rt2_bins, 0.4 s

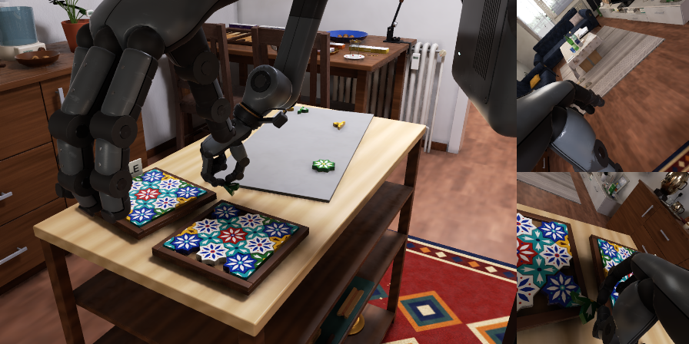R 539 -129 836, 0 1 -100, 90 43 0, 0, tips 17 34 108, 24 52 109, 6 44 64, -13 42 57. L 429 444 1162, 0 1 -100, -49 -87 0, 96, tips 17 13 122, 29 -106 123, 6 -107 125, -18 -107 121. Base. Camera 315 716 1285, 16 -89 -44, -99 -17 -1

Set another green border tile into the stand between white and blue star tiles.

0 140 149 128 127 128 17 255 128 128 128 128 128 128 128 128 128 128 128 128 128 128 128 128 128 128 0 128 128 128 128 128 128 128 128 128 128 128 128 128 128 128
